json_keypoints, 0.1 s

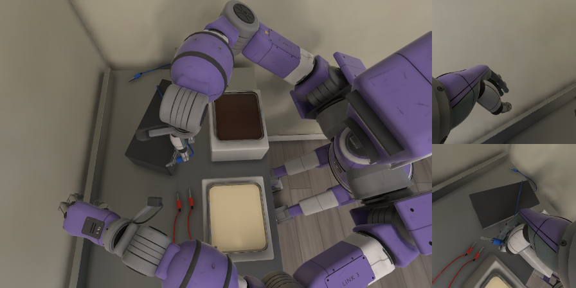R 520 -104 192, 3 47 -88, 4 -88 -47, 6, tips 13 36 124, 25 56 126, 6 57 125, -10 43 56. L 763 -41 194, 36 -48 -80, -78 30 -54, 24, tips 15 -27 125, 24 -66 125, 6 -66 125, -10 -40 67. Base. Camera 503 101 749, -12 -36 -93, -97 25 3
{"right": {"points": [516.2, -161.2, 297.7, 519.0, -93.0, 198.2, 520.1, -115.6, 186.1], "thumb": [12.8, 35.6, 124.1], "index": [25.4, 55.5, 126.1], "middle": [6.1, 57.2, 125.3], "ring": [-10.0, 42.6, 56.1]}, "left": {"points": [719.7, 17.1, 290.0, 745.8, -34.3, 182.5, 780.2, -47.7, 206.1], "thumb": [14.8, -27.3, 124.6], "index": [23.5, -66.2, 125.0], "middle": [6.0, -66.2, 125.2], "ring": [-10.0, -40.1, 66.6]}, "base": [0.0, 0.0, 0.000]}

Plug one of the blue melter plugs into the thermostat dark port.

{"right": {"points": [511.9, -142.5, 300.3, 513.6, -74.4, 201.0, 514.6, -91.8, 191.1], "thumb": [17.3, 57.6, 115.6], "index": [21.6, 42.9, 121.3], "middle": [5.4, 46.6, 120.2], "ring": [-10.0, 42.5, 56.3]}, "left": {"thumb": [14.7, -27.1, 124.6], "index": [23.4, -66.1, 125.5], "middle": [6.0, -65.9, 125.4], "ring": [-10.1, -39.7, 66.4]}, "base": [-0.2, 0.1, 0.000]}
